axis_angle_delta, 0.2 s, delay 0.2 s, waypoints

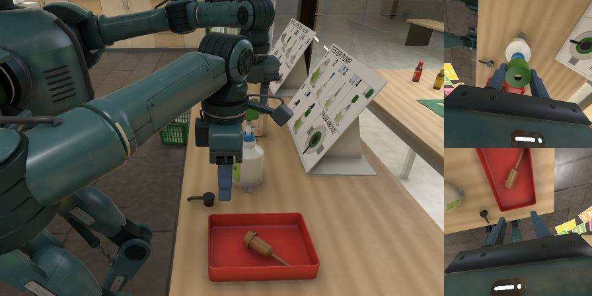R 450 -249 1001, 0 1 -100, -1 -100 -1, 52. L 521 11 1022, -1 1 -100, 100 9 -1, 47. Base. Camera 430 -680 1317, 3 86 -50, 100 -3 0

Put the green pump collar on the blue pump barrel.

right position: 0.0 0.0 0.0; rotation: -0.75 0.05 0.66 0.7
left position: 0.0 0.0 -3.1; rotation: 0.13 -0.53 0.84 0.6; gripper: 3.6
base: 0.0 0.0 0.0
